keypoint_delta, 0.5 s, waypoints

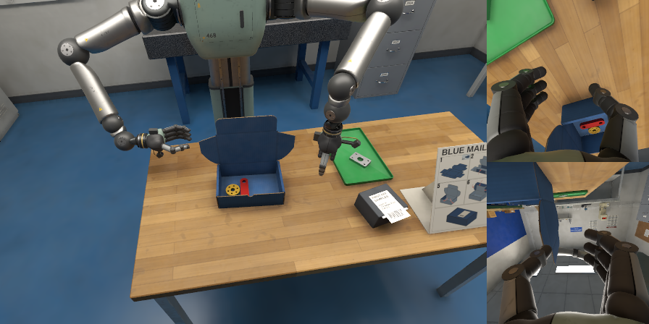R -258 707 802, 99 9 6, -6 1 100, 51, tips 0 -35 145, 23 34 147, 0 33 147, -23 34 147. L 262 735 683, 0 100 -1, -39 -1 -92, 68, tips 0 44 145, 23 -41 146, 0 -42 147, -23 -41 147. Base. Camera 869, -3 72 69, 100 4 0

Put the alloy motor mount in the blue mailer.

R501499500500501496499501505t500500500i500500500m500499500r500500500 L659527598473499512527499488t500500499i500500500m500500500r500500500 B500500500
